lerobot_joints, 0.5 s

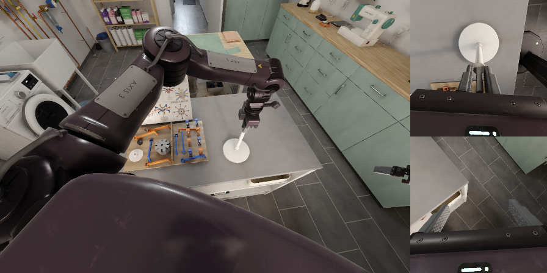R joints 26 119 -32 129 -51 -9 123, 431 -467 1224, 51 -23 -83, -12 -97 20, 110. L joints 99 2 -113 67 -72 17 88, 541 -9 1090, 0 0 -100, -93 -36 0, 20. Torso joints 913. Base. Head 22 57. Camera 121 23 1610, 50 20 -84, 37 -93 0
{"right_j1.pos": 26.5, "right_j2.pos": 119.2, "right_j3.pos": -31.6, "right_j4.pos": 129.1, "right_j5.pos": -51.0, "right_j6.pos": -8.9, "right_j7.pos": 123.1, "right_grip.pos": 100, "left_j1.pos": 98.7, "left_j2.pos": 1.8, "left_j3.pos": -113.0, "left_j4.pos": 67.2, "left_j5.pos": -72.0, "left_j6.pos": 16.7, "left_j7.pos": 87.5, "left_grip.pos": 18, "t1.pos": 912.6, "forward.pos": 0.0, "left.pos": 0.0, "turn_left.pos": 0.0, "pan.pos": 21.6, "tilt.pos": 57.2}

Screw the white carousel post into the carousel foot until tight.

{"right_j1.pos": 26.5, "right_j2.pos": 119.3, "right_j3.pos": -31.6, "right_j4.pos": 129.1, "right_j5.pos": -51.0, "right_j6.pos": -8.9, "right_j7.pos": 123.1, "right_grip.pos": 100, "left_j1.pos": 98.7, "left_j2.pos": 1.8, "left_j3.pos": -112.9, "left_j4.pos": 67.5, "left_j5.pos": -72.1, "left_j6.pos": 16.6, "left_j7.pos": 87.7, "left_grip.pos": 0, "t1.pos": 912.6, "forward.pos": 0.0, "left.pos": 0.0, "turn_left.pos": 0.0, "pan.pos": 21.8, "tilt.pos": 57.2}
